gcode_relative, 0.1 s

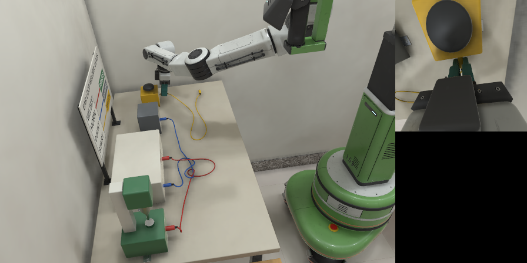R 830 -376 53, 15 1 -99, -1 -100 -1, 11. Base. Camera 776 954 910, -5 -76 -65, -99 13 -7

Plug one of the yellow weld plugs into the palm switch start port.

G91 G1 X3.1 Y0.1 Z0.0 A0.0 B-0.2 C0.1 S0.0
